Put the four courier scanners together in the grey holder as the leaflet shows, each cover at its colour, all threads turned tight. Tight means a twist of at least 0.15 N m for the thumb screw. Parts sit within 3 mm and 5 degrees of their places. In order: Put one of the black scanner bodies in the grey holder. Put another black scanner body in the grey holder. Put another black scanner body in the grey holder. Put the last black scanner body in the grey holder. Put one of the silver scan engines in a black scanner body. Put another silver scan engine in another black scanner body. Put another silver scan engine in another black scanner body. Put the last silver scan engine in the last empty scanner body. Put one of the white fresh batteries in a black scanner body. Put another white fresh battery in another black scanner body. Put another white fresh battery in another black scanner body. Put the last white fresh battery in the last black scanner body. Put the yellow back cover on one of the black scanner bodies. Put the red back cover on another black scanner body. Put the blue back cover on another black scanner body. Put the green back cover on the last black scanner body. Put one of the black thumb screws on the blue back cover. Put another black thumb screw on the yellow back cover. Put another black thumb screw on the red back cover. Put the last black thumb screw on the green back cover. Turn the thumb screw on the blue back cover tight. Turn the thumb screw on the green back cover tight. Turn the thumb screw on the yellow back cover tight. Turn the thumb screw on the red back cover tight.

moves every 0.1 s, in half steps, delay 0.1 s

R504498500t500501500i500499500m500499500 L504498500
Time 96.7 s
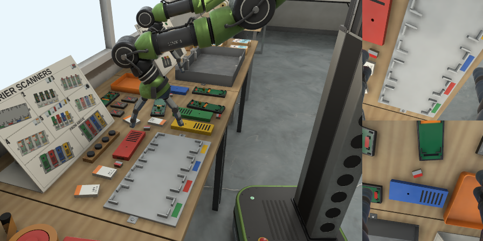C531 R482620559500600500400500502126t500425646i512574647m488574647e546534558 L481620448500600500600500498126t500575645i512426647m488426647e545534447

R509506504499488502500t500509500i500491500m500491500 L511508490500512504500
R518520513500470504500t500512500i500488500m500488500 L521524475500530513500
R539534521499450506500t500511499i500489499m500489499 L542536454500548518500
R562546528500434504500t500510499i500490499m500490499 L567536439499560517500
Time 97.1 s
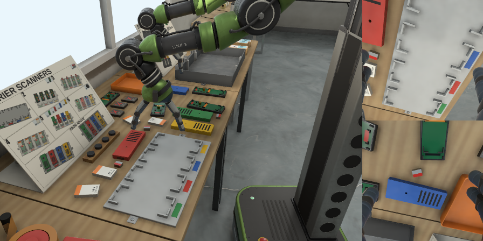C531 R485624561498600499401498486108t500437646i512562647m488562647e551538557 L483624444494600501598506483126t500575645i512426647m488426647e553541446

R583550531501426503500t500511500i500489500m500489500 L590528432497564512500
R595552532504424502500t500512500i500488500m500488500 L603516432495562506500
R603550531504424500500t500512500i500488500m500488500 L611506435494558504500
R608548529503426499500t500507500i500495500m500495500 L616498438493554501500
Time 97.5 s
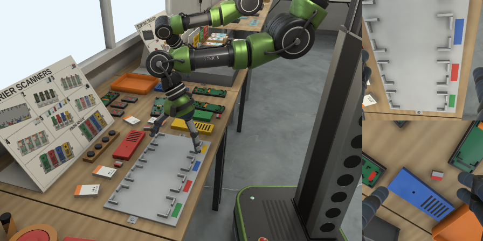C531 R498632566497600499415497447084t500449645i512550647m488550647e565548557 L498628433489599503586511450126t500575645i512426647m488426647e571552445

R612542529504426497500t500511500i500492500m500492500 L621492441493550497500
R617538529504428497500t500504500i500496500m500496500 L626488440492548494500
R614532526504434497500t500510499i500492500m500492500 L628494441491546491500
R602526522503444499500t500523496i500481498m500481498 L631508443493546492500
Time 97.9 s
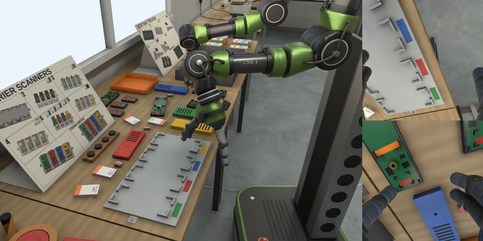C531 R519640571499600499448499415067t500458645i512542647m488542647e590558557 L520627422492600502566507425126t500575645i512426647m488426647e595560445

R583518516503460499500t500499500i500499500m500499500 L624520449493540492500
R560510509500474500500i500505500m500505500 L611530458495534491500
R535504506500486500500 L585522470497524492500
R516502503 L561506483499514493500
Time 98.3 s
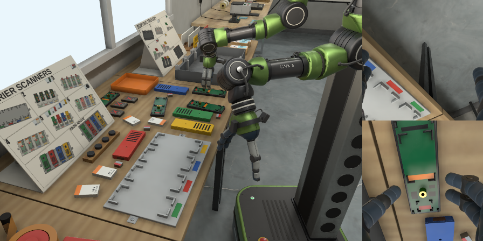C531 R533643574500600500470500405060t500461645i512538646m488538646e609561557 L542630413497600501546502411126t500575645i512426647m488426647e616561448

L537492491
hold
hold
R503498499
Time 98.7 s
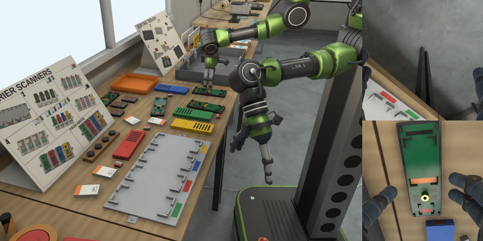C531 R534643574500600500471500404065t500459645i512541646m488541646e611561557 L548630411500600500542500409126t500575645i512426647m488426647e623560450

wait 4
L504498500
hold
hold
hold
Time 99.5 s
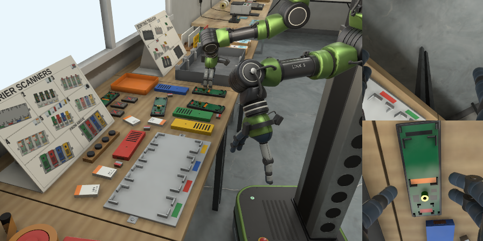C531 R534643574500600500471500404065t500459645i512541646m488541646e611561557 L548630411500600500542500409126t500575645i512426647m488426647e623560450

R508472515500496500500 L497504530501484507500t500495500i500505500m500505500
R512448530500492500500 L490510562504468515500t500488500i500512500m500512500
R519436549500486500500 L485514601508450520500t500488500i500512500m500512500
R520442560500482500500 L483516625513438519500t500489500i500511500m500511500
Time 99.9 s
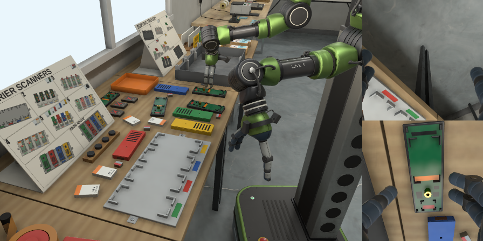C531 R535639576500600500473500404065t500458645i512541646m488541646e614561557 L547631416495600501550503413120t500569646i512432647m488432647e624560449

R523458560500482500500 L480518639516432519500t500489500i500511500m500511500
R518472551502484501500 L478520643519430516500t500489500i500511500m500511500
R513486533502490501500 L478520644522428510500t500489500i500511500m500511500
R507492519502494501500 L477518646522428506500t500489500i500511500m500511500
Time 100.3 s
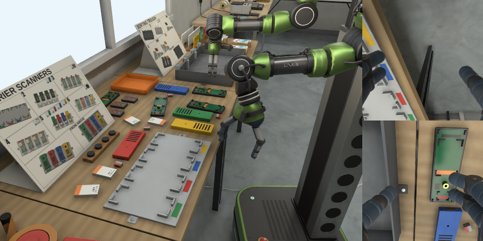C531 R538631586500600500484500401065t500458645i512541646m488541646e620561555 L543634440482598503579516440091t500555646i512447647m488447647e624560446

L477514646520426501500t500498500i500502500m500502500
L476510648520426494500t500486498i500511499m500511499
R502500501 L476506648519426489500t500496500i500504500m500504500
L475506650518426486500t500498500i500502500m500502500
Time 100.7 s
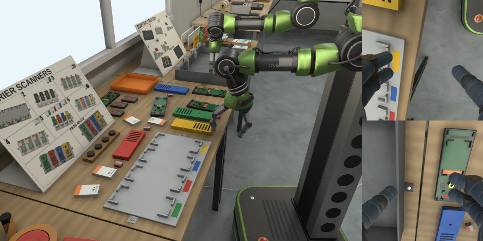C531 R539630589500600500487500401065t500458645i512541646m488541646e620561555 L538637470478598505597522490066t500542645i512458647m488458647e612561446

L475508650516424485500t500502500i500499500m500499500
L474510652514424485500
L474512652512422484500i500501500m500501500
L472512651512422484500
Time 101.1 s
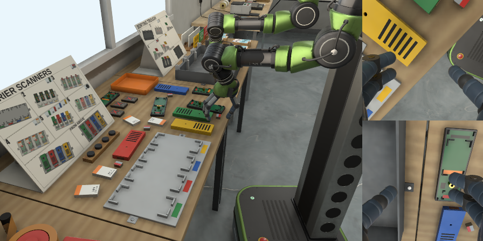C531 R539630589500600500487500401065t500458645i512541646m488541646e620561555 L534639493484599503594514531067t500542645i512458647m488458647e602561450

L473512649510422485500
L474510647509422486500
L477508631505430489500
L481506610504440491500
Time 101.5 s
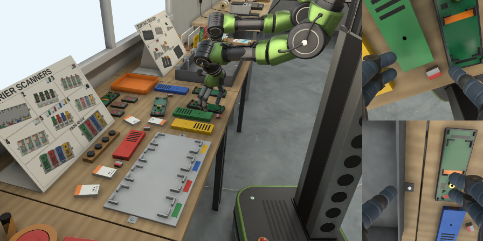C531 R539630589500600500487500401065t500458645i512541646m488541646e621561555 L529642524494600501564503576066t500542645i512459647m488459647e586556464

L486506575502456492500
L491506547500470491500
L497504521500484496500
L497500507501492498500
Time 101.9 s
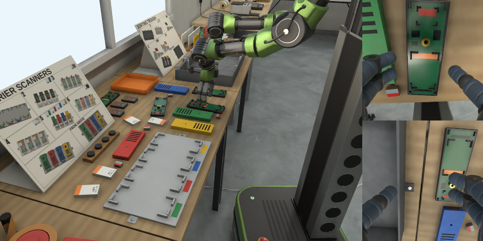C531 R539630589500600500487500401065t500458645i512541646m488541646e621561555 L527643537499600500544501590066t500542645i512459647m488459647e581553470

hold
hold
hold
hold
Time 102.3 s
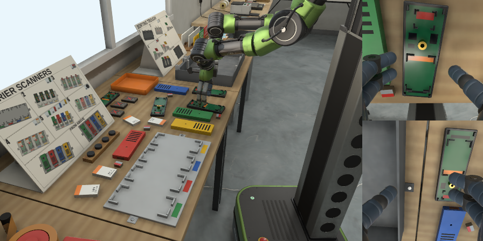C531 R539630589500600500487500401065t500458645i512541646m488541646e621561555 L526643538500600500541500591066t500542645i512459647m488459647e580552471

hold
hold
R502498496 L502498496
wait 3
L496508500500502500500
L493518501
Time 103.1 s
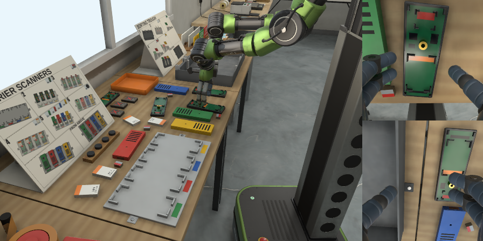C531 R539630589500600500487500401065t500458645i512541646m488541646e621561555 L526643537500600500541500591066t500542645i512459647m488459647e580552471

L491528500
L496534498
L498534499500500500500
L503530499
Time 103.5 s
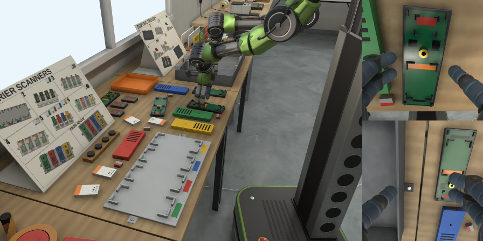C531 R539630589500600500487500401065t500458645i512541646m488541646e621561555 L525648538500600500542500591066t500542645i512459647m488459647e576550474

L503518499
L503510499
hold
hold
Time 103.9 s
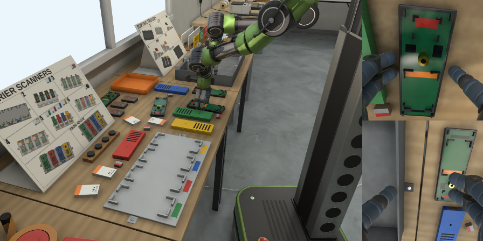C531 R539630589500600500487500401065t500458645i512541646m488541646e621561555 L525652538500600500542500591066t500542645i512459647m488459647e573547477

hold
hold
Lt500495500i500505500m500505500
hold
Lt500495500i500505500
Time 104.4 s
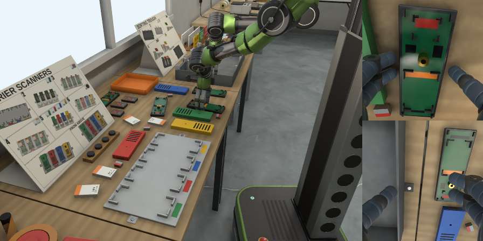C531 R539630589500600500487500401065t500458645i512541646m488541646e621561555 L525652538500600499541500591065t500541645i512459647m488460647e572547477

Lt500496500i500505500m500505500
Lt500497500i500503500m500503500
Lt500494499i500505499m500505499
Lt500492499i500507499m500507499
hold
L504498497t500491499i500508500m500508500
